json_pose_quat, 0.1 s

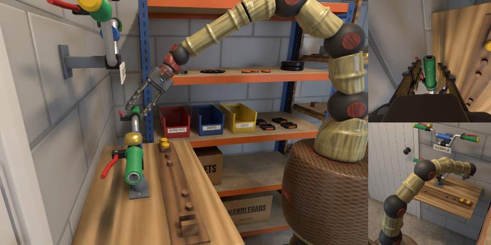R 803 -67 205, 60 33 -73, -74 -12 -67, 48. Base. Camera 639 767 435, -2 -95 -32, -100 2 0
{"arm": {"position": [0.803, -0.067, 0.205], "rotation": [0.339, -0.734, 0.570, -0.149], "gripper": 0.048}, "base": [0.000, 0.000, 0.000]}

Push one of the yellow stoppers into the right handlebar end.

{"arm": {"position": [0.798, -0.070, 0.210]}}
